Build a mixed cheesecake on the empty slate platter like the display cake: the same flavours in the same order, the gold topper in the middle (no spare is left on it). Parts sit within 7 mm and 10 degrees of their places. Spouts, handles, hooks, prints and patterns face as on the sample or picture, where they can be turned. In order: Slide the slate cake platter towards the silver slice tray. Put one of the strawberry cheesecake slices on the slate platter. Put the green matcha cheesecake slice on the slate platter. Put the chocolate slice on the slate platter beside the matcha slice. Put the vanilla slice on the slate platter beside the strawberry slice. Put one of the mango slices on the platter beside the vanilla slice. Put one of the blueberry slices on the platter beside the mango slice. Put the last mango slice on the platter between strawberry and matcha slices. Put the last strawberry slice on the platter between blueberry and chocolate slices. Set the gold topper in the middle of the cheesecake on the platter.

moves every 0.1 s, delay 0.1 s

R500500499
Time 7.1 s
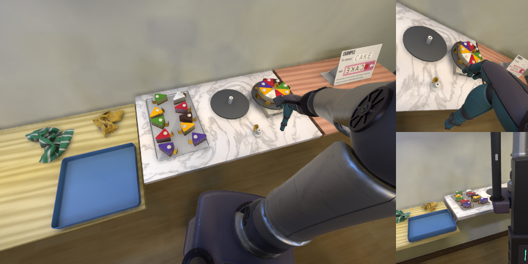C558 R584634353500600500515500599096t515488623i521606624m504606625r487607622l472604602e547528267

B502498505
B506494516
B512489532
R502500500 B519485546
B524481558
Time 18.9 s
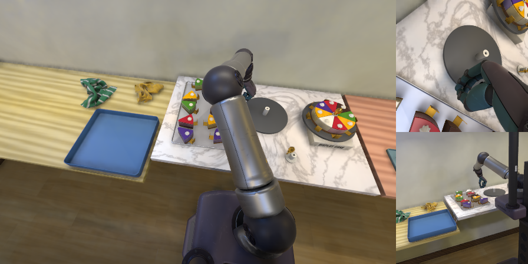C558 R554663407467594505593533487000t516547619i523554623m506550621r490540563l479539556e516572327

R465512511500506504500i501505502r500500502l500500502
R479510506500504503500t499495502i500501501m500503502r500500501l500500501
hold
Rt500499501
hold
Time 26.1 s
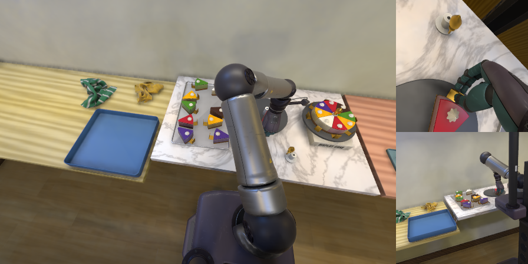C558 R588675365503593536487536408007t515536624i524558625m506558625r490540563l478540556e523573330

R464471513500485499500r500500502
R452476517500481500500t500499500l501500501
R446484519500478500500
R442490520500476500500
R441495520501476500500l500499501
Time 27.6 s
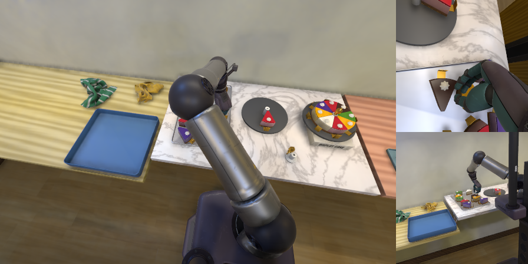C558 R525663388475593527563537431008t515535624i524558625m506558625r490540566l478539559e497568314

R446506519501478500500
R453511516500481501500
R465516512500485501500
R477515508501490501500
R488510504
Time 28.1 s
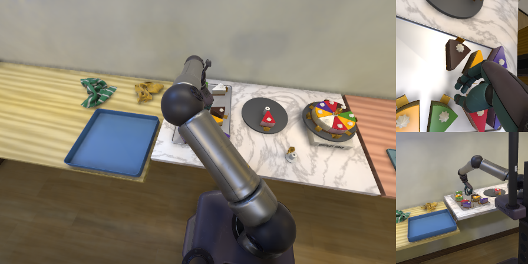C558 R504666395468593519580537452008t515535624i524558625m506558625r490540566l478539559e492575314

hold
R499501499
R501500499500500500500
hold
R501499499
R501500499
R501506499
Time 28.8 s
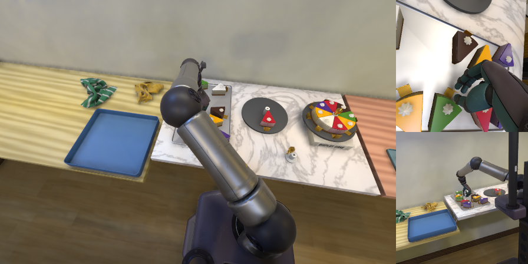C558 R501669397467593518582537456008t515535624i524558625m506558625r490540566l478539559e491577315

R502514500
R502520500500501500500
R501521500
R501517499
R501512499t500504500i500496500m500496500
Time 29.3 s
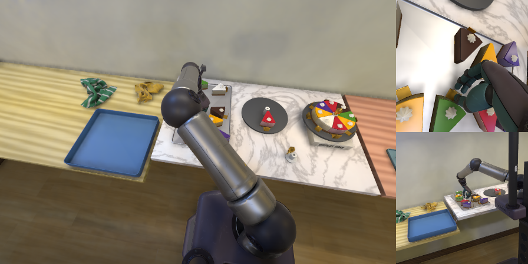C558 R501675397467593518582537456008t515535624i524558625m506558625r490540566l478539559e491580317

R501507498
R501504499t500504500i500495500m500495500
Ri500495500m500495500
Rt501506498i499498499m500499499r500500499
Rt501513495i498497498m500497498r500500497l501500498
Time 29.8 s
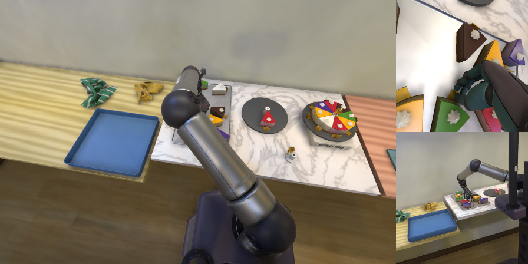C558 R501678397467593518581537455001t515537625i524553626m506553625r490540566l478539559e491582317

Rt502519493i498495497m499496497
Rt502516494m499494497r500500497l501501497
Ri499493497m499493497r500500497
R501493499t502515494l501500498
R501481499r500500497l500500498
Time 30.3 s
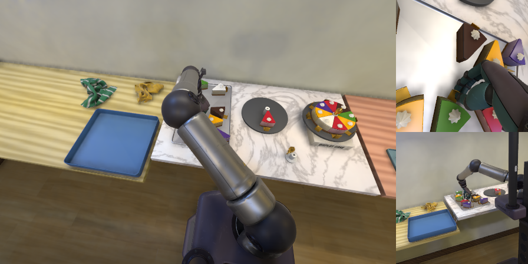C558 R501678397467593518581537455000t515540624i523553625m506553625r490540562l479540556e491582317

R507467498501499500500
R516455497501498501500r500501497l500500498
R531452496500497501500
R547456496500496500500r500501498l500501498
R561466496500495500500e520475498
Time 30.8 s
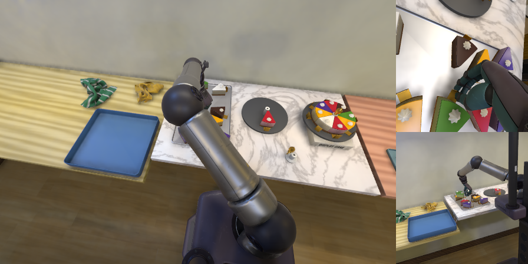C558 R505666397467593518582538457000t515540624i524553625m505553625r490541558l479540553e493574315

R569476495500495500500
R572486494500494500500r499501499l500501499
R574492493500494500500
R575496494500494500500
R576498493500494500500
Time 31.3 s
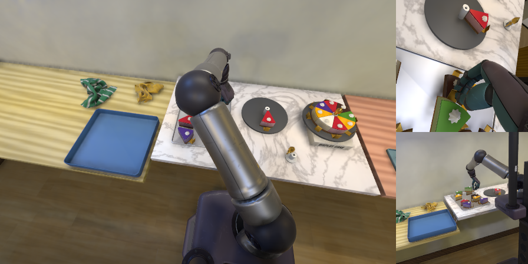C558 R531657395466593515585538463000t515540624i524553625m505553625r490542557l478542551e503566315

R576499494500495500500
R575499494500495499500
R575499494500494499500
R575499493500494500500e535501515
R576499493501494500500
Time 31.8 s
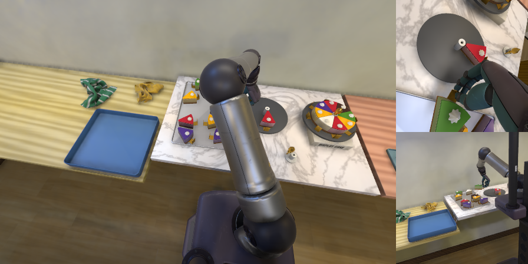C558 R561657393465593512588537470000t515540624i524553625m505553625r490542556l478542551e516563321

R576499494501494500500
R576498494501494500500
R575499494500494500500
R575499493500495500500
R575499493500495499500
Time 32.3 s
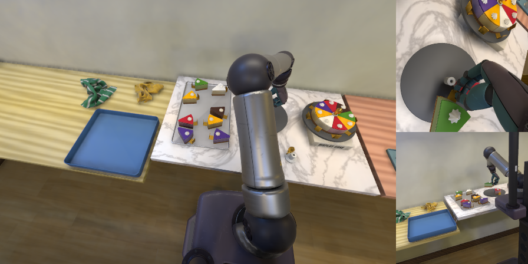C558 R591657391464593509590537478000t515540624i524553625m505553625r490542556l478542551e532564326

R572502494500495499500
R566509494501495500500
R552518495501496500500
R536525496501497500500
R519524497
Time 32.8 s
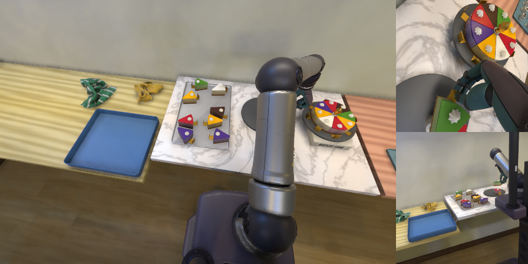C558 R618659389464593506592537484000t515540624i524553625m505553625r490542556l478542551e551570330

hold
R503507499
hold
hold
hold
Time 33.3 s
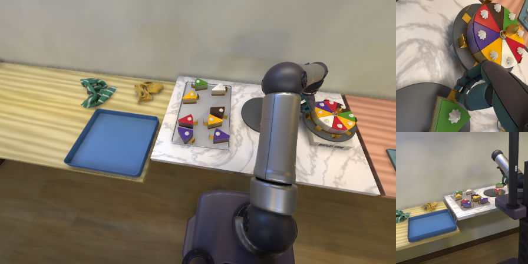C558 R623666389464593506592537486000t515540624i524553625m505553625r490542556l478542551e555573332

R499503499499499500500
R499507500498498500500
R498515500t501515494m500493496r500501499
R498521500
R497521499
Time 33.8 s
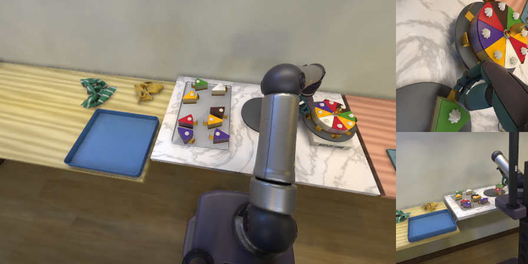C558 R623669389464593504592536486000t515540624i524553625m506553625r490543556l478542551e555575333

R495518499
R495512499
R496508500t500511496i499495498m500495497
R497504500t500504499i500498499m500498499
R498502499t500499500i500501500m500501500
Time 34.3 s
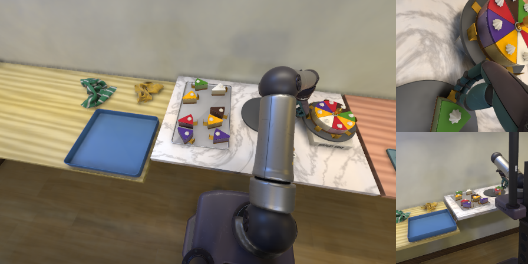C558 R621675389464593504592536486000t515540624i524553625m506553625r490543556l478542551e555578334

Rt500498500i500503500m500502500
hold
R500500499
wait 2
R500489499500499499500
R498477499e492492497
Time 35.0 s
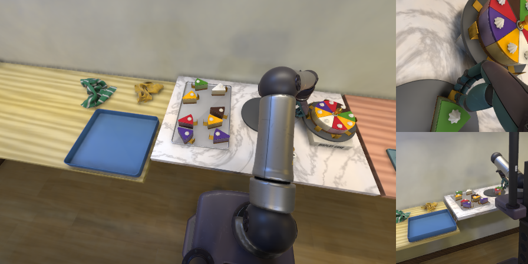C558 R621676389464593504592536486003t515537624i524556625m506555625r490543556l478542551e555578335

R491465499500500499500m500502500r500499501l500499501
R480459499500501500500i500501500r500499502
R464463499500502500500t500499500l500500503
R451472498500504500500r500499506l501499503
R440483499500504500500i500501501r500500504
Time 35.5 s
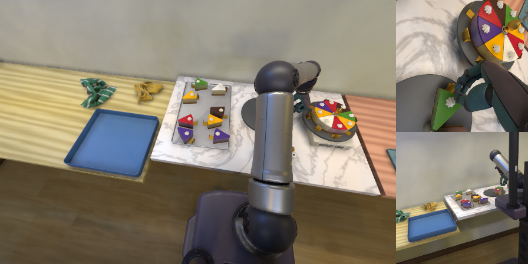C558 R616664389465593504592536486005t515537624i524557625m506557625r490542558l478541553e548571332

R435491498500505500500m500501501r500499503l501498504
R433496498500505501500t500499500r500500502
R433499498500505501500r500500502l501499503
R433499498501505501500r500500502
R433500498501505501500r500500502l500500502
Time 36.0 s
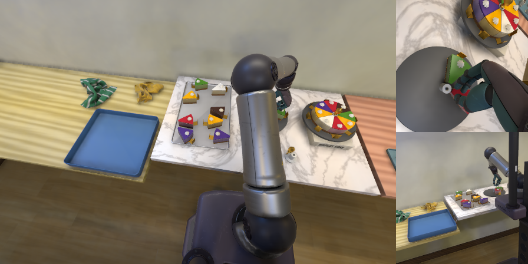C558 R590660389465593507591536480007t515536624i524558626m506558626r490541563l479539558e531564326

R433499498500505501500r500500502
R433500498500505501500e460499485
R433501498500505500500r500499501e461501485
R434504498500504500500e463503486
R439510498500504500500
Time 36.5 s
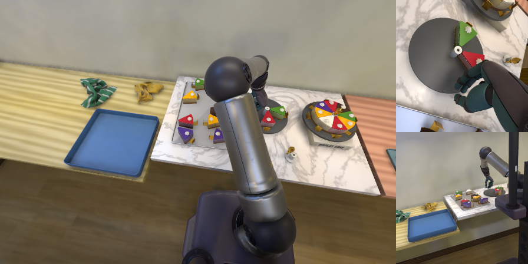C558 R563660389465593510589537474007t515536624i524558626m506558626r490541566l478539560e515562320

R447516498500504501500
R461521499
R474522499
R486517499
hold
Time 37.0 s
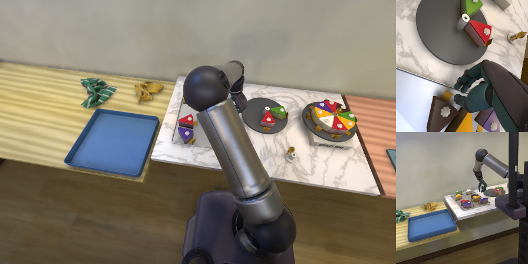C558 R543666389465593512588537470007t515536624i524558626m506558626r490540566l478539560e505565317

hold
hold
hold
R501508499501501500500
R501517498
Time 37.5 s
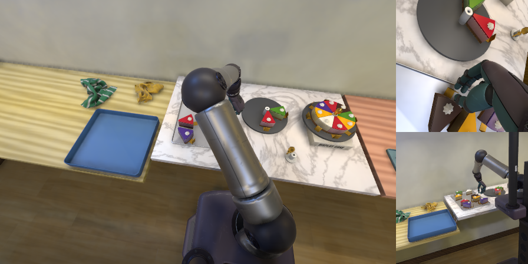C558 R542669389465593512588537470007t515536624i524558626m506558626r490540566l478539560e504567318

R501523498
R501522499501501501500
R502517499
R502512499t500504501i500494500m500494500
R501507499
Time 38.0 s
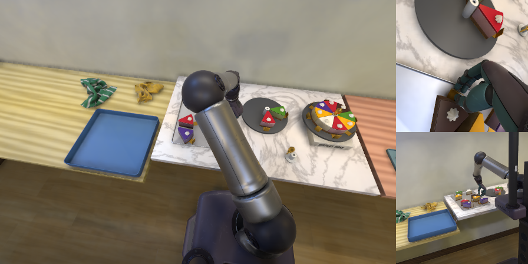C558 R542677389465593513587538469007t515536624i524557626m506558626r490540566l478539560e504570320

R501504499t500505500i499494499m500494499
Rt501504499i499497499m500498499
Rt501512496i499496498m500497498r500501498l501501498
Rt502518493i498494497m499495497r500500497
Rt502519492i498493497m499494497r500500497l501500497
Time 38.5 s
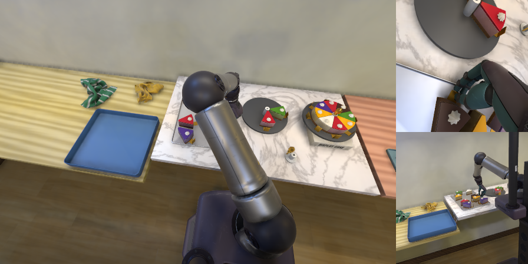C558 R542678389465593513587538469000t515539625i524552625m506552625r490540565l479539559e504571321

Ri498492497m499493497r500500497l501500497
Rr500500497
R500493499r500500497l500500498
R500482499500499500500r500500497l500500498
R507469501500497500500
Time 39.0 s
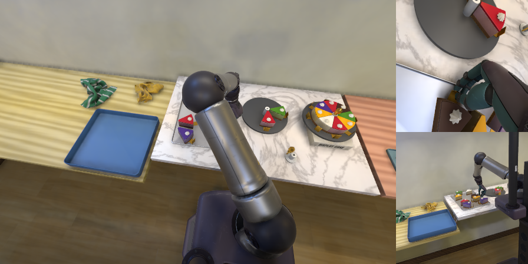C558 R542678389465593513587538469000t514540624i524552625m506552625r490540560l479540555e504571321

R518459504500493500500r500501497l500501498
R534458509500488500500
R549463514500483500500
R560472518500479500500r500501499l500501499
R567481520500477500500
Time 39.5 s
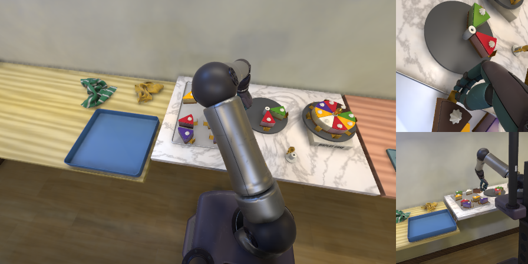C558 R552664392463593508591537481000t514540624i524552625m506552625r490541557l479541552e510564319

R569489521500476500500
R571494521500475499500r499501499l500501499e548509520
R571497520500475499500e550513520
R571498520501475500500e553516519
R571499520501475500500e557518517
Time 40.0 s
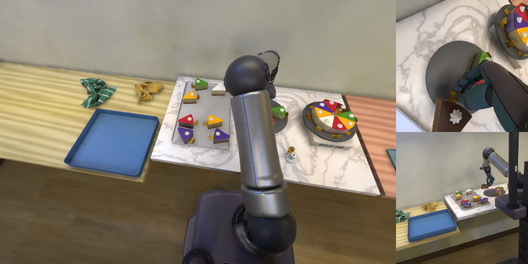C558 R580660401464593494592537513000t514540624i524552625m506552625r490542556l478542551e529565327

R571499521501475500500
R569500520501476500500
R565502519501477500500
R557504516501480500500
R546508512501484500500
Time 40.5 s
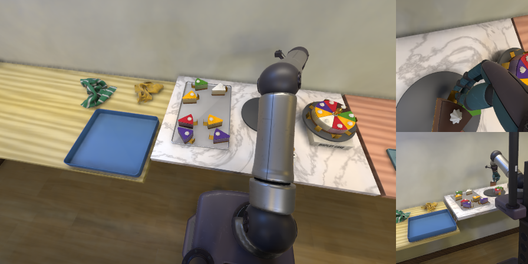C558 R607660409467593483583537543000t514540624i524552625m506552625r490542556l478542551e552574333

R532508508501489500500
hold
hold
hold
hold
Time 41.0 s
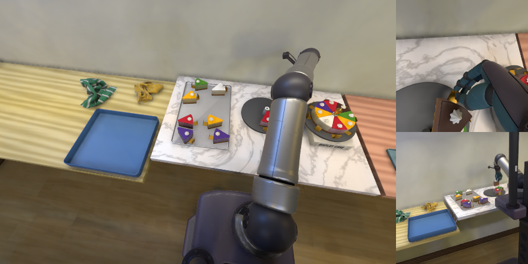C558 R617663412470593479577537553000t514540624i524552625m506552625r490542556l478542551e565582334

hold
R501509500500500499500
R501518500
R500526500
R499527499
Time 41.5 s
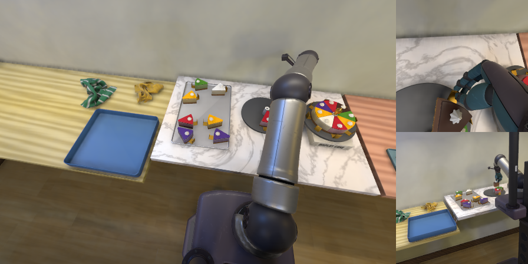C558 R617666412470593479577536553000t514540624i524552625m506552625r490542556l478542551e565584335

R497524497
R496519496
R496513496
R497508496t501513495i498494498m500495497r500501500
R498504497t500505498i499498499m500498499r500501500
